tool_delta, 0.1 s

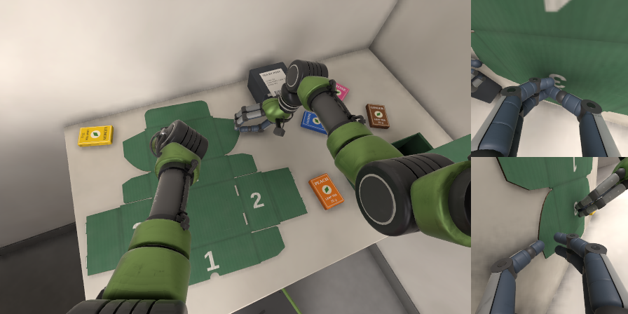R 57 610 429, -80 60 -6, -60 -80 -5, 15, tips 0 -16 145, 12 15 146, -12 15 146. L -102 615 383, 17 76 62, -95 29 -8, 0, tips 0 2 139, 12 -1 142, -12 -6 147. Base. Camera 636, 6 88 47, 100 -6 0

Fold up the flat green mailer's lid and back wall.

R501503506500500500501t500500500i500501500m500501500 L511505509499501500500t500506502i500494505m500500500 B500500499
